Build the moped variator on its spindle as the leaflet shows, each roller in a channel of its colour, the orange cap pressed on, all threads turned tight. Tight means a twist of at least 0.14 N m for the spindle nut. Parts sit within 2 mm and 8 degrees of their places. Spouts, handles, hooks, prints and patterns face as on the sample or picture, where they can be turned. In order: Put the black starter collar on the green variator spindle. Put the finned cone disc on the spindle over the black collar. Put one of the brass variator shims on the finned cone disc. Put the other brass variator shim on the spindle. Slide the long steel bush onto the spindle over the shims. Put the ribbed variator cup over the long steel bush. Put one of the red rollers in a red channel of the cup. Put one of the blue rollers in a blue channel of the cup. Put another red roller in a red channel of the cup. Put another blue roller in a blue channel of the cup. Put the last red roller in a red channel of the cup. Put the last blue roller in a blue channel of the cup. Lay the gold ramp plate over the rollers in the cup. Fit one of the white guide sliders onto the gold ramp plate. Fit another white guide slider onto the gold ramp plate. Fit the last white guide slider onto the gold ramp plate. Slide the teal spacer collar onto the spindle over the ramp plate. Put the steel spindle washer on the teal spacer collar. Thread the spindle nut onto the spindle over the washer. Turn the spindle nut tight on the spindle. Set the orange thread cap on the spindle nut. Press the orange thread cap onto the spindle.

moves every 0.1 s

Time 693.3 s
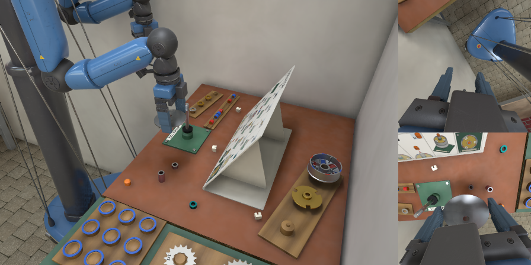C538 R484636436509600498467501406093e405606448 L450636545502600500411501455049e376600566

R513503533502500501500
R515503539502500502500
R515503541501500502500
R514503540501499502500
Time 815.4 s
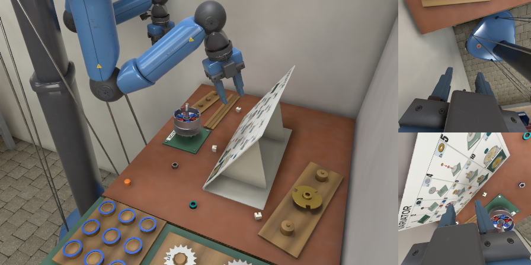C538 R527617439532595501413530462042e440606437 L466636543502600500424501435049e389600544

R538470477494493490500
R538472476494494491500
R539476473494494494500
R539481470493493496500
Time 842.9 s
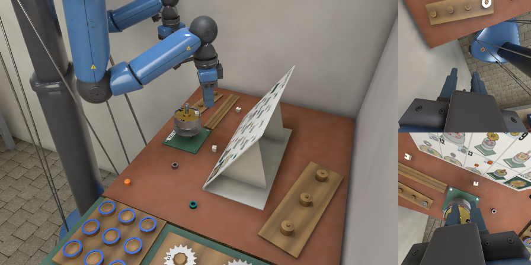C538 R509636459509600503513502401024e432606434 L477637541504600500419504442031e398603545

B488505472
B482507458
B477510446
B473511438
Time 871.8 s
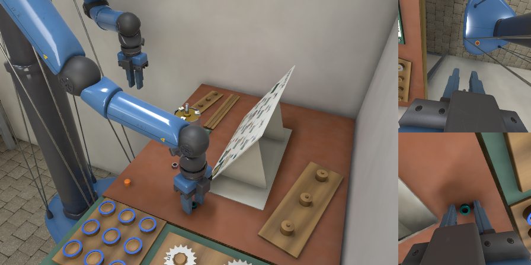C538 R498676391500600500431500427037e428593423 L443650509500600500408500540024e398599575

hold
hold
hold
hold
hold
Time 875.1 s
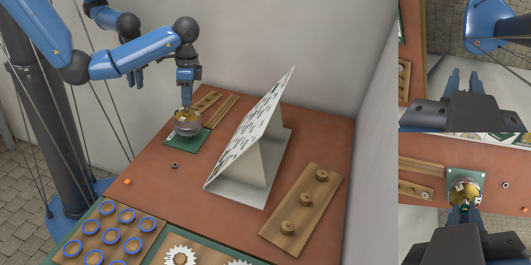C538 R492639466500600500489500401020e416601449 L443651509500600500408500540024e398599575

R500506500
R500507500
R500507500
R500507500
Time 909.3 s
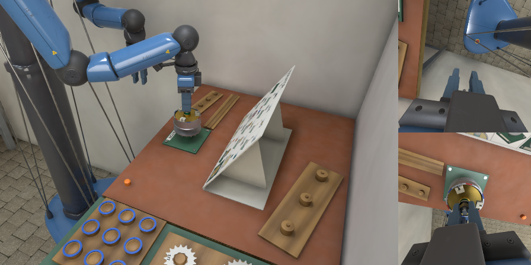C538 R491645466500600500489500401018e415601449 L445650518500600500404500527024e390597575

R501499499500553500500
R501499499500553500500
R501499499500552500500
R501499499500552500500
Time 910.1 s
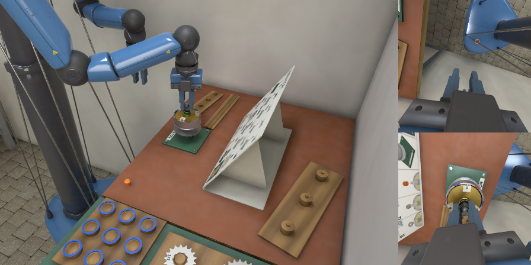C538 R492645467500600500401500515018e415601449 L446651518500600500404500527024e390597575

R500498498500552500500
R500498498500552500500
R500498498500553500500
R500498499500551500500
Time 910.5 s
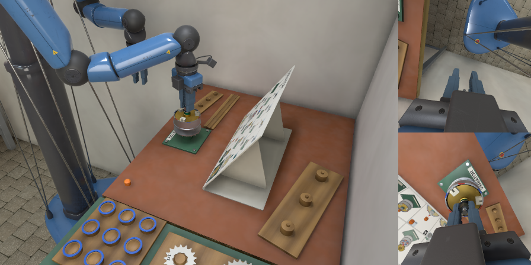C538 R492645466500600500442500581018e415601449 L446651518500600500404500527024e390597575

R499498499500532500500
R499498499500512500500
hold
hold
R499498499500499500512
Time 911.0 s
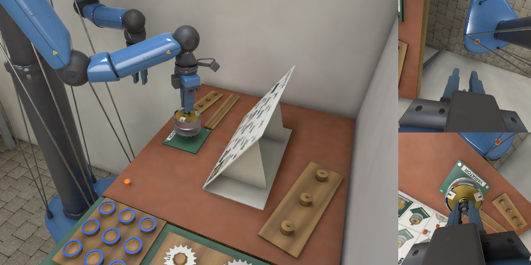C538 R492645466500600500459500591018e415601449 L446651518500600500404500527024e390597575

hold
hold
hold
R499500499500497500500
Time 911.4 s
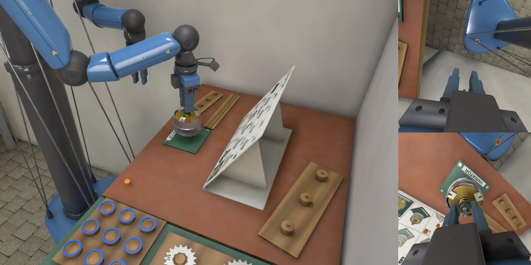C538 R492645466500600500458500591030e415601449 L445650518500600500404500527024e390597575

R500500500500480500500
R500500500500459500500
R500500500500449500500
R500500500500448500500
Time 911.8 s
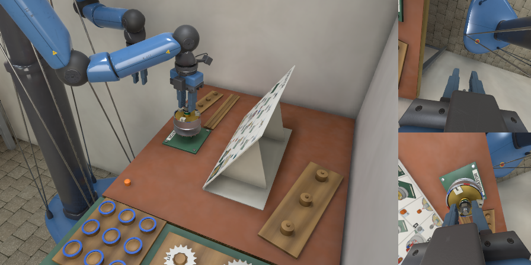C538 R492645466500600500413500550030e415601449 L446651518500600500404500527024e390597575

R500500500500448500500
R500500500500448500500
R500499500500447500500
R500499500500447500500
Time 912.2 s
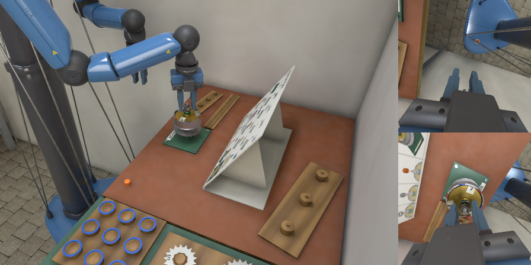C538 R492645466500600500404500472030e415601449 L445651518500600500404500527024e390597575

R500500500500448500500
R500500500500448500500
R500500500500447500500
R500499500500447500500
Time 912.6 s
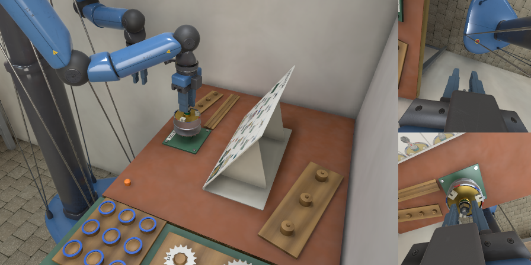C538 R492645466500600500453500411030e415601449 L445651518500600500404500527024e390597575

R500499500500447500500
R500500500500448500500
R500500500500448500500
R499500500500447500500
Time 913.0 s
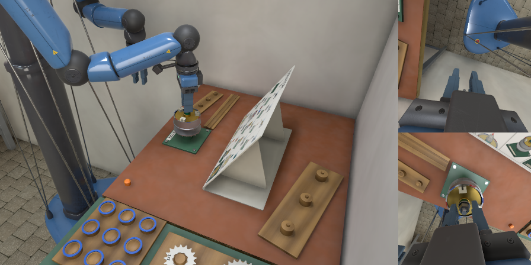C538 R492645466500600500532500405030e415601449 L445651518500600500404500527024e390597575

R499500500501448500500
R500500500501448500500
R500499500500448500500
R500499500500447500500
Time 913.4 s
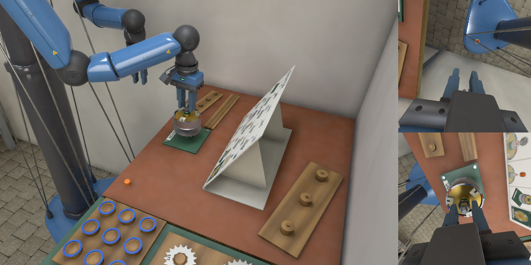C538 R492645466500600500590500457030e415601449 L445651518500600500404500527024e390597575

R500500500500447499500
R500500500500448499500
R500500500500448500500
R500500500500447500500
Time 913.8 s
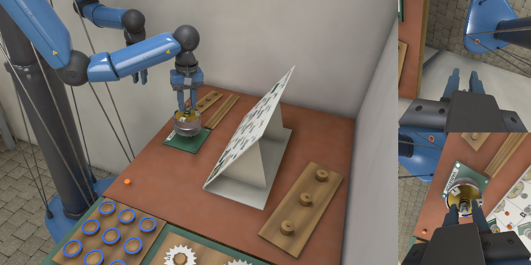C538 R492645466500600500594500535030e415601449 L445651518500600500404500527024e390597575

R500500500500447500500
R500500500500450500500
R500500500500468500500
hold
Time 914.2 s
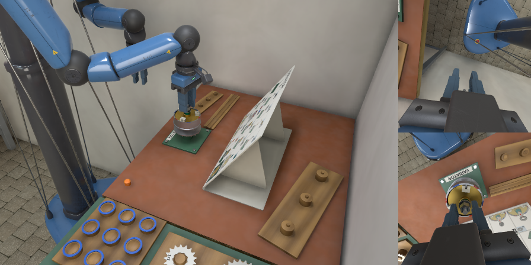C538 R492645466500600500558500581030e415601449 L445651518500600500404500527024e390597575

hold
R500500500500500500470
hold
hold
hold
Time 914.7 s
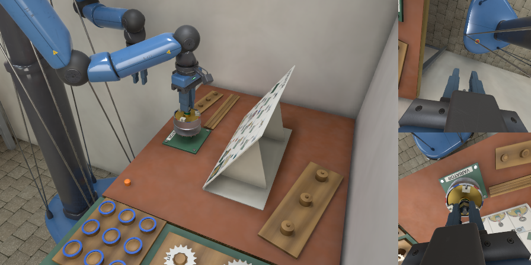C538 R492645466500600500558500582018e415601449 L445651518500600500404500527024e390597575

R499500500
hold
R499500500500502500500
R499500500500520500500
R499500500500541500500
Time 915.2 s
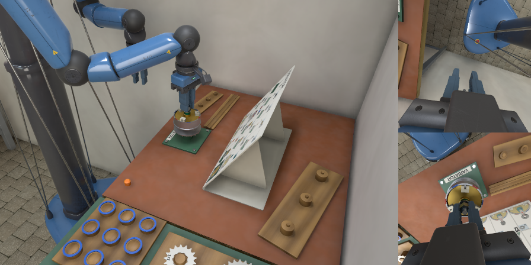C538 R492645466500600500568500573018e415601449 L446651518500600500404500527024e390597575

R499500500500550500500
R500500500500552500500
R500500500500553500500
R500500500500553500500
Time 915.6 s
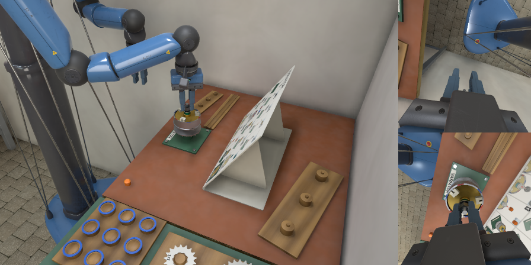C538 R492645466500600500600500503018e415601449 L445651518500600500404500527024e390597575

R500500500500553500500
R500500500500552500500
R500500500500552500500
R501500500500552501500
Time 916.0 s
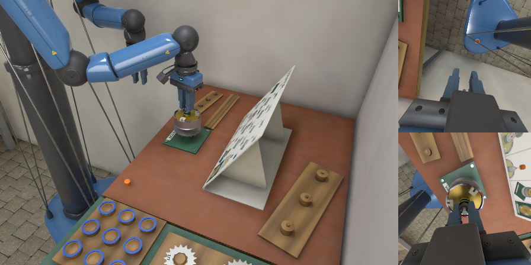C538 R492645466500600500572500430018e414601449 L445651518500600500404500527024e390597575

R501500500500553501500
R501500500500553500500
R501499500500552500500
R501499500500552500500
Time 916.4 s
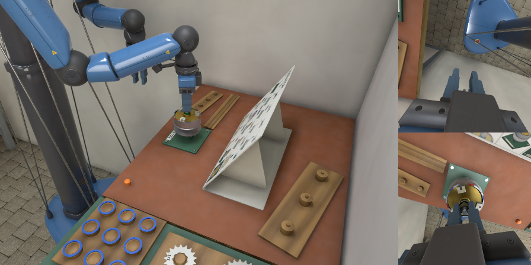C538 R491645466500600500500500400018e415601449 L445651518500600500404500527024e390597575

R501499499500553500500
R501499499500553500500
R501499499500553500500
R501499499500553500500
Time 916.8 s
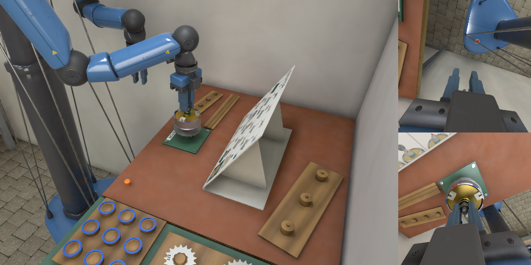C538 R492645466500600500427500431018e415601449 L445651518500600500404500527024e390597575

R501499499500552500500
R501499498500552500500
R501499498500553500500
R500499498500553500500
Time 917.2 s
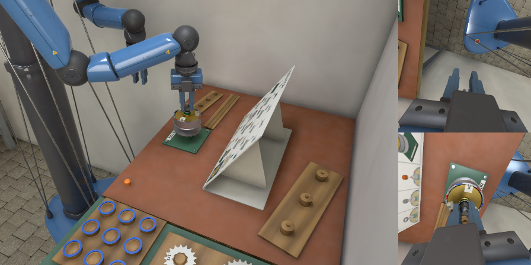C538 R492645467500600500400500505018e415601449 L445651518500600500404500527024e390597575

R500499498500553501500
R500499498500552501500
R500499498500552500500
R500499498500550500500
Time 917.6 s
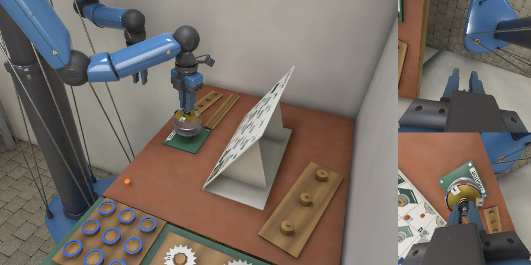C538 R492645466500600500434500575018e415601449 L446651518500600500404500527024e390597575

R499499499500533500500
hold
R499499499
hold
R499499499500500500512
hold
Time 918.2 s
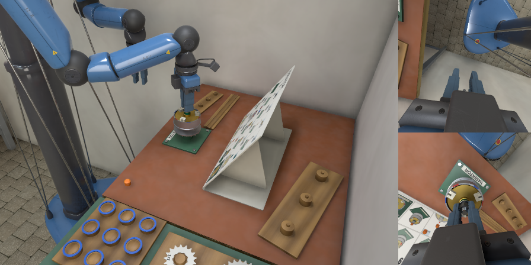C538 R492645466500600500459500591018e415601449 L446651518500600500404500527024e390597575

hold
hold
hold
hold
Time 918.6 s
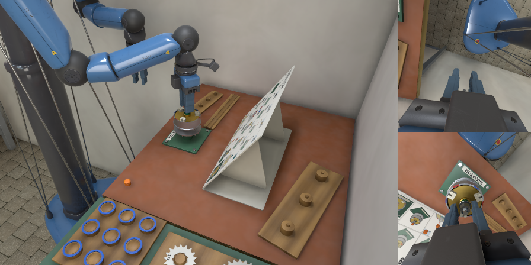C538 R492645466500600500459500591030e415601449 L445650518500600500404500527024e390597575

R500500500500497501500
R500500500500480500500
R500499500500459500500
R500499500500449500500
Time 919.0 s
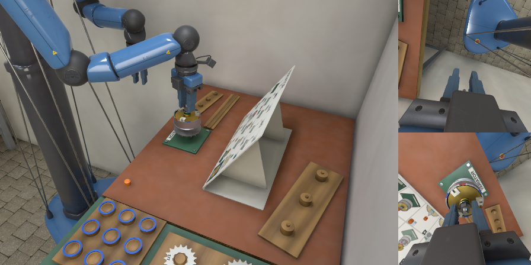C538 R492645466500600500425500566030e415601449 L446651518500600500404500527024e390597575

R500500500500448500500
R500500500500448500500
R500499500500447500500
R500500500500448500500
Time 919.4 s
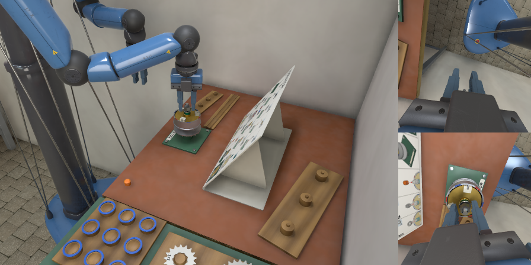C538 R492645466500600500400500492030e415601449 L445651518500600500404500527024e390597575

R500500500500448499500
R500500500500447500500
R500500500500447500500
R500499500500448500500
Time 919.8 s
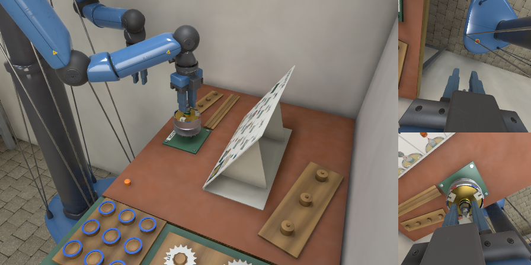C538 R492645466500600500437500423030e415601449 L445651518500600500404500527024e390597575

R499499500500448500500
R500500500500447500500
R500500500500447500500
R500500500500448500500
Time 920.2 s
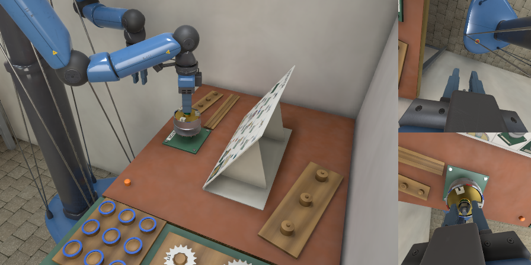C538 R492645466500600500512500401030e415601449 L445651518500600500404500527024e390597575

R500500500500448500500
R500500500500447500500
R500499500500447500500
R500499500500448500500
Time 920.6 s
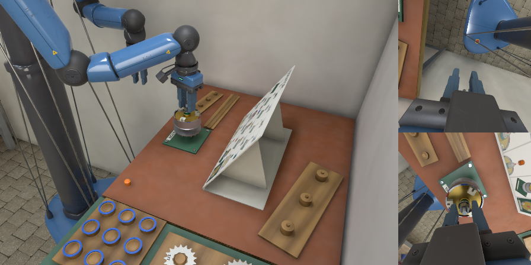C538 R492645466500600500580500440030e415601449 L445651518500600500404500527024e390597575

R500500500500448500500
R500500500500447500500
R500500500500447500500
R500500500500448500500
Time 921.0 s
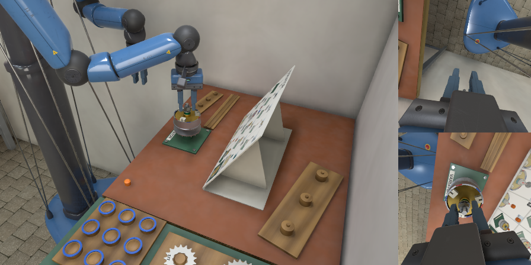C538 R492645466500600500599500516030e415601449 L445651518500600500404500527024e390597575

R499500500500448500500
R499499500500447500500
R500500500500450500500
R500500500500468499500
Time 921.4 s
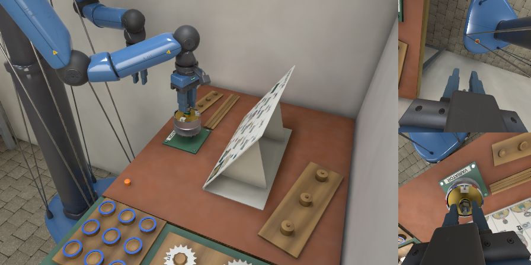C538 R492645466500600500562500579030e415601449 L445651518500600500404500527024e390597575

R500501500500488500500
R500501500500498500500
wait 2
R500499500500500500470
hold
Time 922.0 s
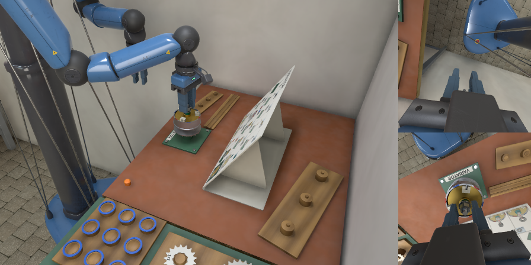C538 R492645466500600500558500582030e415601449 L445651518500600500404500527024e390597575

R500500500
hold
hold
hold
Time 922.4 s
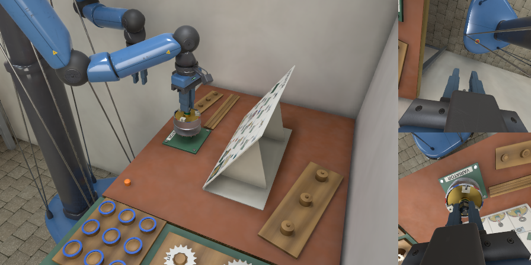C538 R492645466500600500558500582018e415601449 L445651518500600500404500527024e390597575

R499500500500503500500
R500500500500520500500
R500500500500539500500
R500500500500549500500
